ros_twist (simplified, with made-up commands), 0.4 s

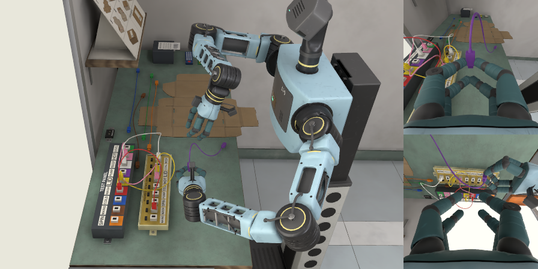R 396 37 304, 39 -2 -92, 1 100 -1, 27, tips 19 -22 131, 19 22 131, -19 22 131, -19 -22 131. L 413 93 166, -2 -93 -35, -100 2 0, 9, tips 19 12 130, 19 -13 131, -19 -6 128, -19 4 128. Base. Camera 523 1091 1173, -11 -76 -64, -99 11 4

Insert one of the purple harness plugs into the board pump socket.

right_twist: {linear: {x: 0.005, y: 0.022, z: -0.004}, angular: {x: -0.01, y: -0.01, z: 0.00}}
right_gripper: {position: 0.027}
right_thumb: {thumb_x: 0.000, thumb_y: 0.000, thumb_z: 0.000}
right_index: {index_x: 0.000, index_y: 0.000, index_z: 0.000}
right_middle: {middle_x: 0.000, middle_y: 0.000, middle_z: 0.000}
right_ring: {ring_x: 0.000, ring_y: 0.000, ring_z: 0.000}
left_twist: {linear: {x: 0.011, y: -0.018, z: 0.009}, angular: {x: -0.12, y: 0.01, z: 0.01}}
left_gripper: {position: 0.000}
left_thumb: {thumb_x: 0.000, thumb_y: 0.000, thumb_z: 0.000}
left_index: {index_x: 0.000, index_y: 0.000, index_z: 0.000}
left_middle: {middle_x: 0.000, middle_y: 0.000, middle_z: 0.000}
left_ring: {ring_x: 0.000, ring_y: 0.000, ring_z: 0.000}
cmd_vel: {linear: {x: 0.000, y: 0.000}, angular: {z: 0.000}}
